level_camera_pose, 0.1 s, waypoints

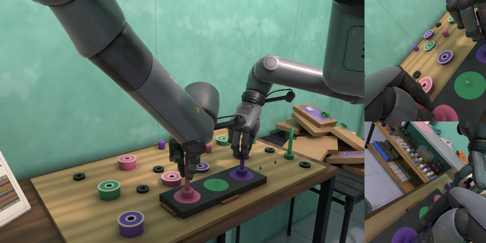R 169 346 799, -4 100 0, -59 -2 -81, 0, tips 17 38 123, 24 51 123, 6 56 125, -14 43 56. L 16 347 687, -1 100 0, 30 1 -95, 0, tips 17 -38 123, 24 -53 124, 6 -56 124, -13 -40 62. Camera 447, 0 31 95, 100 0 0
R542587450496600500441498419000t500500500i500500500m500500500r500500500 L504587422499600500530501405000t500500500i500500500m500500500r500500500

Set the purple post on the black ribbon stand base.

R542587450498600502400498502001t502530486i499491496m500480488 L503587421499600501447500415000t503472487i499515493m500516491r500499496
